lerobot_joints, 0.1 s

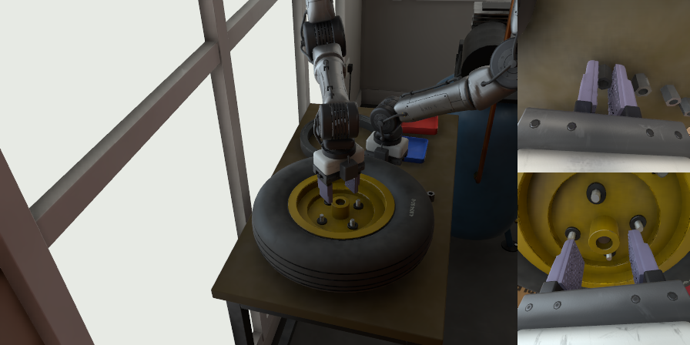R joints -4 -5 -18 91 -6 -89 -27, 351 -89 148, 0 0 -100, -71 71 0, 54. L joints 22 5 -117 74 20 -60 94, 95 -20 23, 0 0 -100, 24 97 -1, 16. Torso joints 656. Camera 1198 94 837, -74 -32 -59, -33 94 -10
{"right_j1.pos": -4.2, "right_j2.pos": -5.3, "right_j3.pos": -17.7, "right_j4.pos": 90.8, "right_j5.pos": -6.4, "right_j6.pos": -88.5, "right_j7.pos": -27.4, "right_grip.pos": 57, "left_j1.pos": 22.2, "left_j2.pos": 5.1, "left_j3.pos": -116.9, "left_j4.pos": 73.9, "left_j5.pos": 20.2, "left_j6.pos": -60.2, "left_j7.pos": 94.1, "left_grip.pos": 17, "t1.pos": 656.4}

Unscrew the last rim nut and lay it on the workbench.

{"right_j1.pos": -4.0, "right_j2.pos": -5.4, "right_j3.pos": -17.7, "right_j4.pos": 89.9, "right_j5.pos": -6.4, "right_j6.pos": -87.8, "right_j7.pos": -27.3, "right_grip.pos": 57, "left_j1.pos": 22.2, "left_j2.pos": 5.1, "left_j3.pos": -116.9, "left_j4.pos": 73.9, "left_j5.pos": 20.2, "left_j6.pos": -60.2, "left_j7.pos": 94.1, "left_grip.pos": 27, "t1.pos": 656.4}
